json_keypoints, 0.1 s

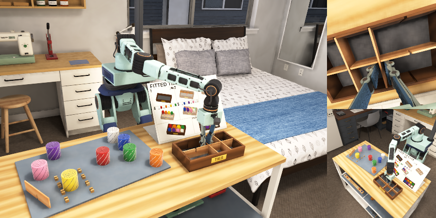R 680 113 819, 0 0 -100, -6 -100 0, 18. Base. Camera 1467 -611 1474, -77 48 -42, 51 86 4
{"arm": {"points": [680.6, 112.4, 939.0, 681.3, 131.5, 819.0, 679.0, 93.6, 819.0]}, "base": [0.0, 0.0, 0.000]}

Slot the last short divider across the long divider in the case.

{"arm": {"points": [680.4, 112.4, 955.0, 681.3, 131.5, 835.0, 679.0, 93.6, 835.0]}, "base": [-0.1, -0.2, 0.000]}
